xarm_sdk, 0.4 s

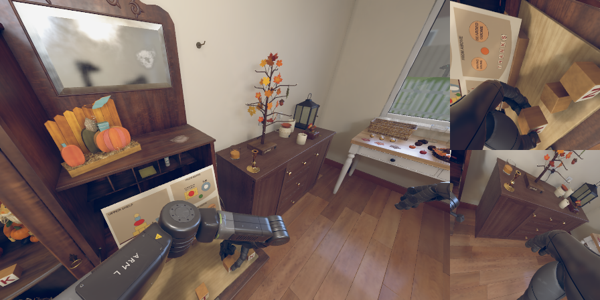R 314 -398 414, 0 0 -100, 99 14 0, 96, tips 15 -12 123, 21 106 124, 4 106 125, -13 107 122, -28 104 102. L 388 10 75, -51 40 -76, -70 -70 10, 30, tips 15 -25 124, 23 -70 125, 6 -70 125, -10 -40 58, -21 -41 53. Base. Camera 99 3 691, 88 6 -47, 7 -100 0
right.set_servo_cartesian([313.9, -397.7, 413.8, -180.0, -0.2, 97.8])
right.set_gripper_position(850)
right.move_thumb(14.9, -12.1, 123.1)
right.move_index(21.1, 105.7, 124.2)
right.move_middle(4.0, 106.3, 125.3)
right.move_ring(-12.5, 106.7, 121.6)
right.move_little(-28.1, 104.4, 102.2)
left.set_servo_cartesian([388.4, 9.6, 74.8, 172.5, 39.9, -49.7])
left.set_gripper_position(264)
left.move_thumb(15.4, -25.4, 124.1)
left.move_index(23.4, -70.4, 125.3)
left.move_middle(6.5, -70.0, 125.2)
left.move_ring(-9.6, -40.3, 57.9)
left.move_little(-21.4, -40.5, 52.5)
base.move(0.0, 0.0, 0.0)

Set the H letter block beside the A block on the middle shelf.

right.set_servo_cartesian([313.9, -397.9, 413.8, -180.0, -0.2, 97.8])
left.set_servo_cartesian([388.3, 8.5, 89.0, 172.3, 40.1, -49.8])
left.set_gripper_position(133)
left.move_thumb(16.3, -37.7, 121.3)
left.move_index(22.7, -64.0, 124.0)
left.move_middle(6.2, -63.5, 123.3)
left.move_ring(-10.6, -41.5, 56.7)
left.move_little(-21.4, -41.3, 51.6)
